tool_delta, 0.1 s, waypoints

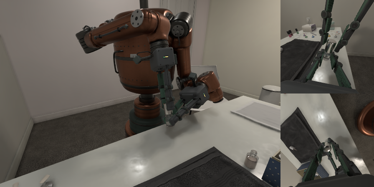R 90 208 439, 13 95 -28, -18 30 94, 37. L 102 263 426, -73 33 -60, -52 31 80, 25. Camera 367, -1 36 93, 100 3 0

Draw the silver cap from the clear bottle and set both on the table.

R501500501501500537500 L499500500500500499475
